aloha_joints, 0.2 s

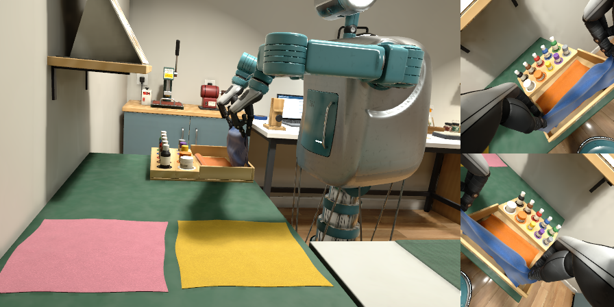R joints 81 72 -76 144 66 -85 73, 352 -246 953, -28 4 -96, 96 -2 -28, 0, tips 15 43 125, 16 54 126, 6 45 63. L joints 98 6 -93 115 68 -92 108, 356 -51 952, -28 -3 -96, -96 4 28, 0, tips 15 -40 125, 16 -53 126, 6 -45 63. Torso joints 287. Base. Camera 675 1000 1131, -25 -94 -22, -97 23 9
[1.703, 0.113, -1.624, 2.012, 1.183, -1.600, 1.882, 0.00, 0.015, -0.040, 0.125, 0.016, -0.053, 0.126, 0.006, -0.045, 0.063, 1.419, 1.261, -1.325, 2.505, 1.156, -1.482, 1.272, 0.00, 0.015, 0.043, 0.125, 0.016, 0.054, 0.126, 0.006, 0.045, 0.063, 0.287, 0.000, 0.000, 0.000]

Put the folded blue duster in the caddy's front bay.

[1.685, 0.108, -1.666, 2.012, 1.113, -1.587, 1.898, 0.00, 0.018, -0.063, 0.116, 0.021, -0.029, 0.116, 0.006, -0.045, 0.063, 1.372, 1.263, -1.352, 2.503, 1.054, -1.438, 1.285, 0.00, 0.017, 0.066, 0.116, 0.021, 0.028, 0.115, 0.006, 0.045, 0.063, 0.287, 0.000, 0.000, 0.000]
